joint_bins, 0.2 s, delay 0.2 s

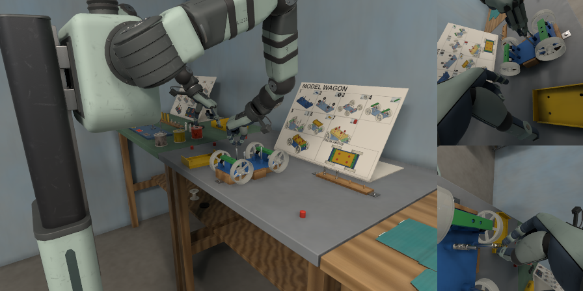R joints 118 6 19 102 -31 -26 -125, 417 16 111, 24 36 -90, -70 71 9, 0, tips 12 30 105, 13 48 105, 5 37 60, -9 33 54. L joints 141 47 12 125 8 -5 -84, 421 203 141, 0 2 -100, -54 84 2, 61, tips 12 10 103, 13 -89 104, 6 -37 63, -8 -34 56. Torso joints 757. Base. Camera -120 -728 374, 51 81 -28, 84 -54 -4

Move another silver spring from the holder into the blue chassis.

128 128 128 128 128 128 128 0 128 128 128 128 128 128 128 128 128 128 128 128 128 128 128 128 128 128 128 190 128 128 128 128 128 128 128 128 128 128 128 128 128 128 128 128
